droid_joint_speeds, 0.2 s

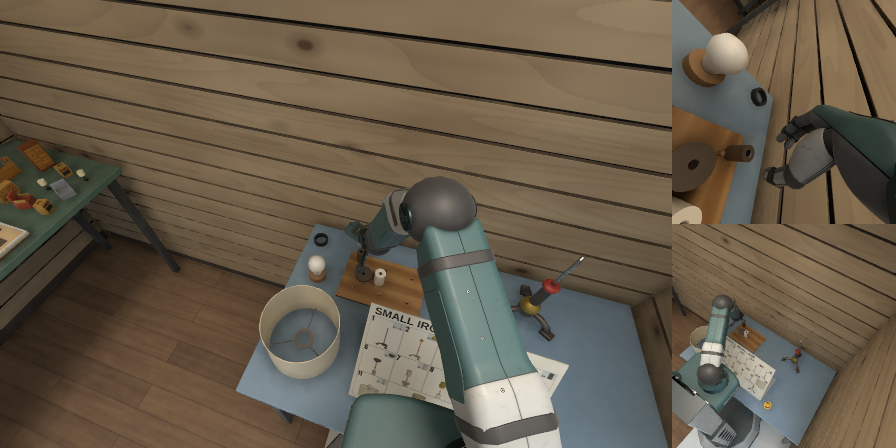R joints -30 61 95 -21 -40, 614 307 864, 40 -22 -89, 49 87 1, 42, tips 15 19 124, 24 75 126, 6 76 125. Torso joints 742. Base. Camera 13 198 1692, 60 20 -78, 32 -95 0

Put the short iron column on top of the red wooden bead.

[-0.01, 0.36, -0.22, -0.13, -0.13, 0.57, 0.000, 0.000, 0.000, 0.000, 0.000, 0.000, 0.000, 0.000, 0.000, 0.000, 0.000, 0.000, 0.00]
